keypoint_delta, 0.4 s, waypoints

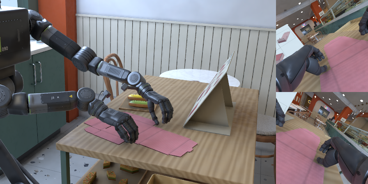R -8 558 1120, 45 89 -10, 76 -44 -48, 24, tips 15 27 125, 21 66 125, 4 66 125, -12 67 122, -28 69 109. L 115 556 1286, 22 89 -40, -68 43 59, 24, tips 15 -27 125, 21 -66 125, 4 -66 125, -12 -67 122, -28 -69 109. Base. Camera 1443, 1 32 95, 100 -4 0

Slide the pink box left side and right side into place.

R500504499496503502503499498t500500500i500499500m500499500r500500500l500500500 L500506499496501503502498498t500500500i500501500m500501500r500500500l500500500
